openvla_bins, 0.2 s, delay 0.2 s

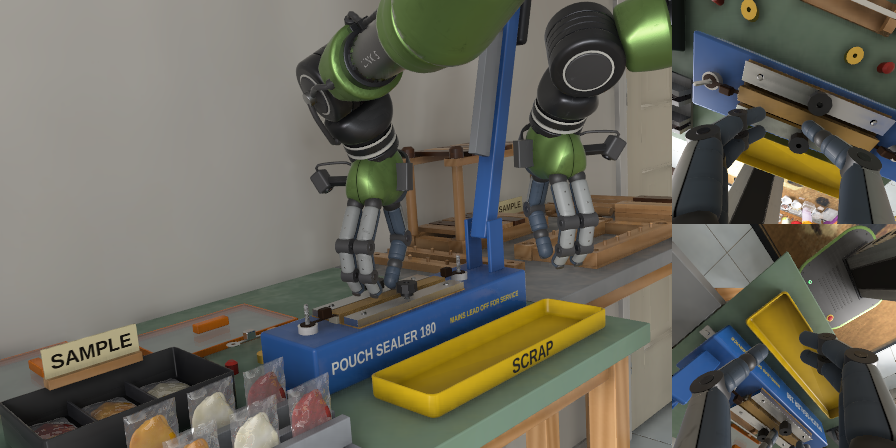R 260 30 824, 9 98 17, 20 15 -97, 35, tips 0 -27 146, 12 25 146, -12 25 146. L 50 63 804, 2 100 6, 55 -6 83, 40, tips 0 29 145, 12 -28 146, -12 -28 147. Base. Camera 292, -9 -98 -17

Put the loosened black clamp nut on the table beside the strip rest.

128 128 128 128 128 128 70 128 128 128 128 128 128 128 128 128 138 127 132 130 128 127 38 128 122 126 128 132 127 128 133 127 128 128 128
